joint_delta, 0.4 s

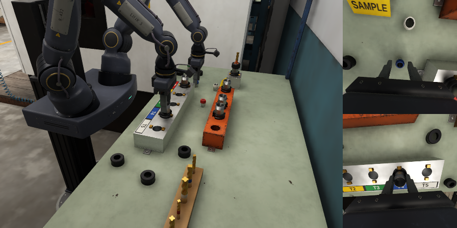R joints -42 33 -25 110 -7 47 23, 402 -88 948, -1 0 -100, 3 -100 0, 32. L joints 1 29 -16 108 -18 39 -1, 426 313 889, 0 0 -100, 1 -100 0, 44. Torso joints 528. Base. Camera 648 -771 1369, -26 81 -53, 95 32 1

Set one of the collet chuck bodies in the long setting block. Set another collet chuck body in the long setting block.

R500501500500500500500512 L500501500500500500500460 B500500500
